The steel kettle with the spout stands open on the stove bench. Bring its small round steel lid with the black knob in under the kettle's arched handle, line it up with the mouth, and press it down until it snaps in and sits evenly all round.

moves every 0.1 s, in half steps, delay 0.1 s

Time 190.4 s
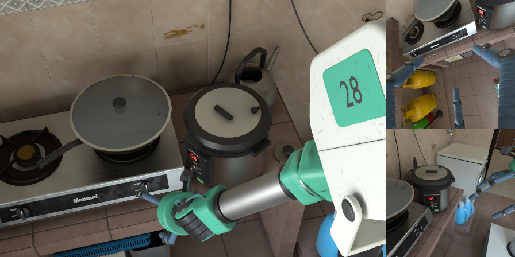C551 R473815439465577554581496559128e583665372

hold
R510494507500502500500
R526486516498506501497
R551478530495510503500
R572472542493516505495
R587472553492520506500
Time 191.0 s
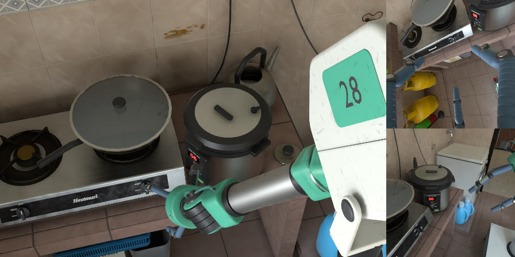C551 R480812443466577554583498555122e587664371

R593478559490522507493
R596486562490524507500
R595492565489526508492
R594502566489528508500
R596508569487528509490
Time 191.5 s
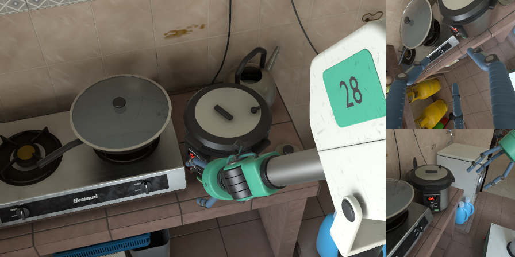C551 R504807459470580552592510537104e601660367

R593514569487528509500
R590518568488530511491
R590524568488530511500
R590528568488528511491
R573526558490524510500
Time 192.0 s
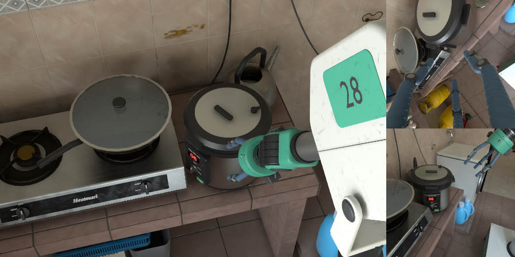C551 R528812476473583549596524512081e600657369

R549518541495516506500
R531508527498512504500
R529506524498510504500
R527510525497508502500
R526510523495508503500
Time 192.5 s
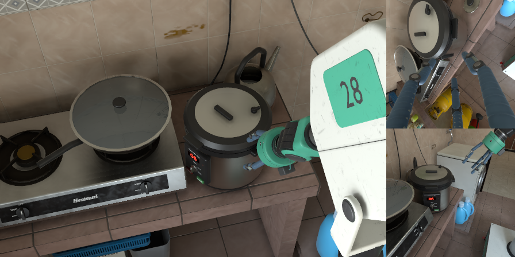C551 R539817485474583548595531499076e596655378

R534512527495510506492
R553524546491516511500
R571538562488520514485
R577546570487522516500
R576550569489524515486
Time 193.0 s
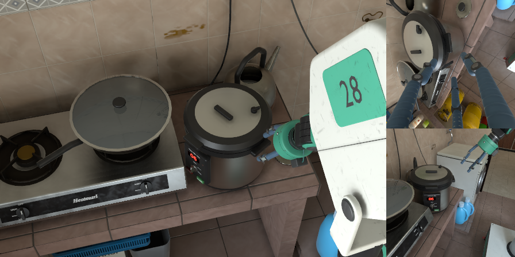C551 R552825496472585545591539485061e595656391

R572554569490524517500
R570558570492522516500
R569560569492520516500
R564564570490518514500
R560568570492518513500
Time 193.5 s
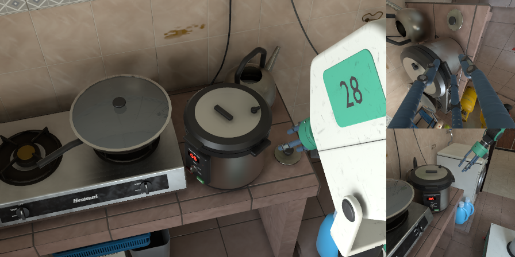C551 R570840513467584543579549464055e599664418

R556572568493518515500
R552576566495516513500
R549578568495514513500
R540584567495512511500
R534588564495510511500
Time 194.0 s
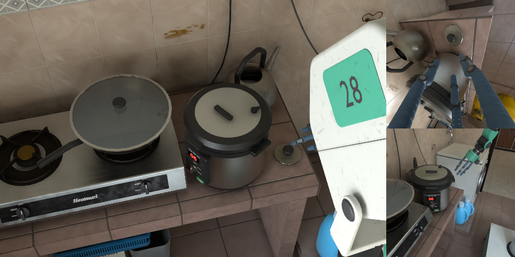C551 R584860530461583541567556451055e608680446

R525590559497508510500
R515588556496506508500
R504580547497504507500
R496566535
R492548523
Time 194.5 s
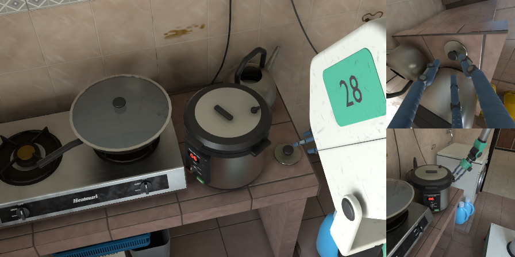C551 R588882543456581539560559445055e615701468

R492530516502500499500
R494514509
R498504501
hold
hold
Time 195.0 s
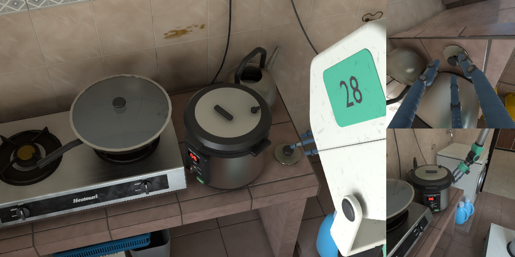C551 R587888546457581539560559445055e615708474

R489502495500500500483
R478506493
R471518501
R471530511
R473536514
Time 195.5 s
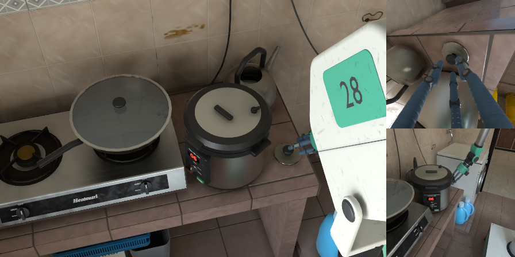C551 R583890546457581539560559445038e612709475

R479532515
R485526513
R488522511
R491514509
R493512505
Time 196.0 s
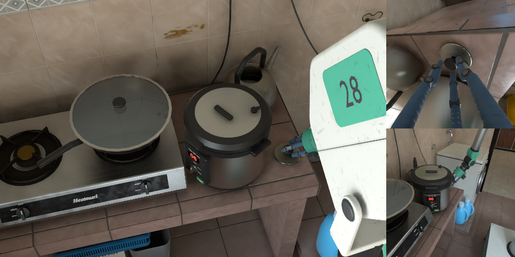C551 R578898550457581539560559445038e609716480

hold
R498502501
hold
R500500500500500500462
R500500500
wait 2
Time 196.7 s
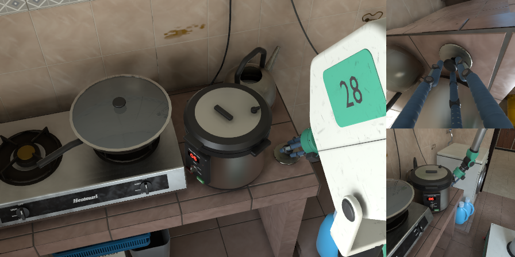C551 R577899550457581539560559445038e608718481

hold
hold
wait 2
R500486500
R501470502
R499448506
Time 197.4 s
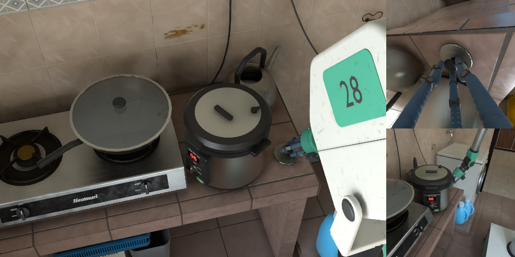C551 R577898550457581540560559445034e608717481

R500434510
R496416522500502500500
R494406533
R489408550500502500500
R484414560500502500500
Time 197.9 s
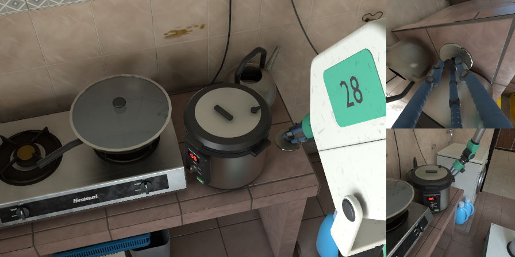C551 R577880554457581540559559445034e607704472

R478426572
R471434580500502500500
R463446586501502502500
R456456586
R450464585
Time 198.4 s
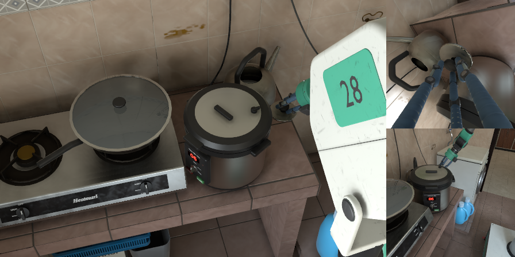C551 R571862573458581540559558444034e603699468

R446470580
R449480566
R455484554503498500500
R467488536
R476492525
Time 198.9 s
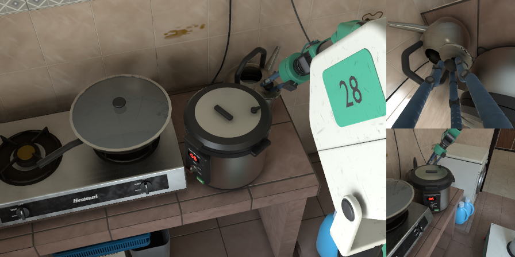C551 R558856592458581540559558444034e596705472

R487496512
hold
hold
hold
R500504514500498500500
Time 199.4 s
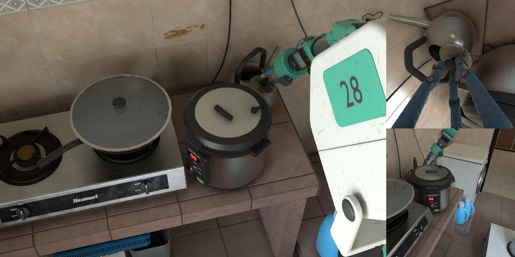C551 R555854595457581541559559445034e594706473

R499506533500496500500
R490512551498496501500
R480512561501496502500
R471510560501496502500
R467508550
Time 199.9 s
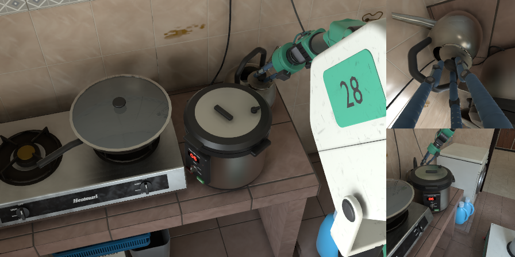C551 R553857605456581539560559446034e594714479

R469504539
R474504529
R480504520
R485500513
R492504506
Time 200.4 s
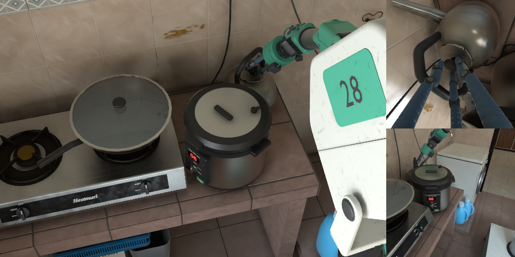C551 R546859614455581538561559447034e591723484

R498504501
R502506499
R500508500
R500510500
R500510500
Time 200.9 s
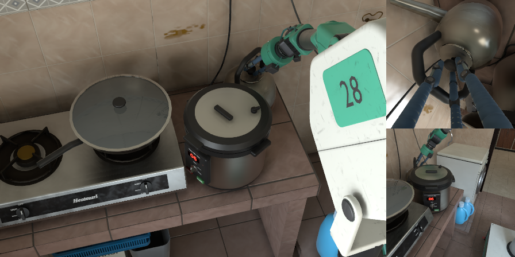C551 R545860615455580539560559447034e590724485

R502514499
R500518497499500498500
hold
R500516500
hold
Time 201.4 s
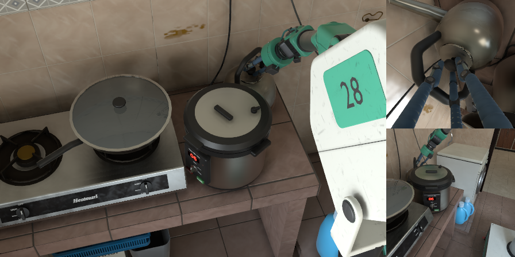C551 R545861615455580540560560448034e590724485

hold
R500510500
R500504500498500497510
hold
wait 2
R500502500
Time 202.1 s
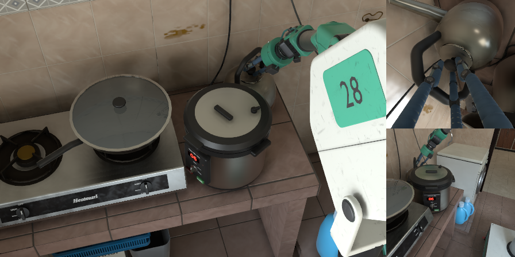C551 R545861615455580539560560447041e590724485

hold
hold
R505492497
R510482490500500500503
R522466482501500502500
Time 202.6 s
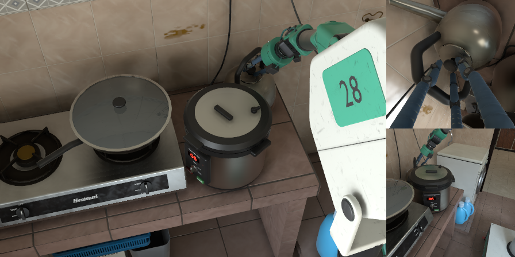C551 R546860615456581539561559447044e590724485

R530456474502500503517
R543446464507500510500
R554442454510500515530
R563444447516500518500
R565448444517498520516
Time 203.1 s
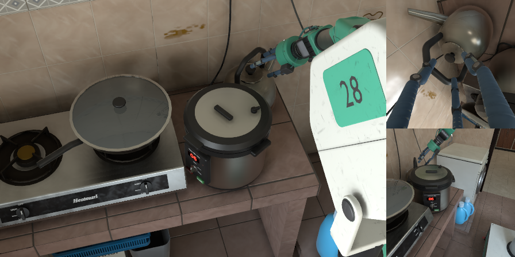C551 R556848606450574544556567451081e597711477

R560460447516498518500
R553472457510498515500
R538484468507500510500
R525492477
R512496489
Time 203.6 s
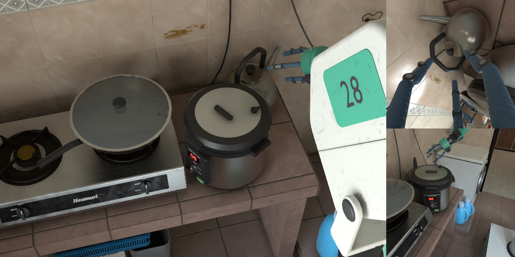C551 R569839594441562552547579459089e608701469

R502498496500498500500
hold
R500500500
hold
hold
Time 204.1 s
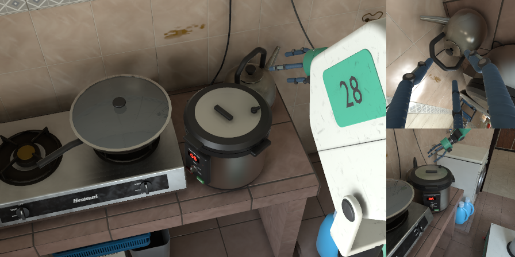C551 R570839594441562552547579460089e609700468

hold
hold
hold
hold
hold
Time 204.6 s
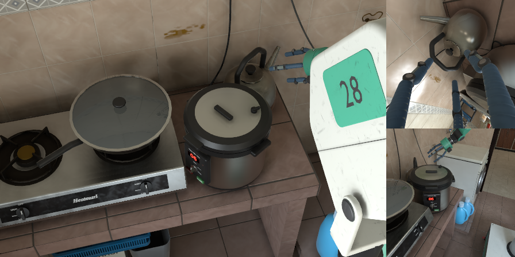C551 R570839594441562552547579460089e609700468

hold
hold
hold
hold
hold
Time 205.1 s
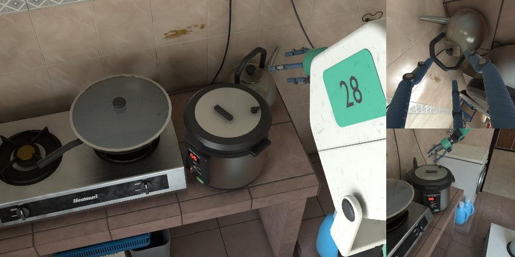C551 R570839594441562552547579460089e609700468

done
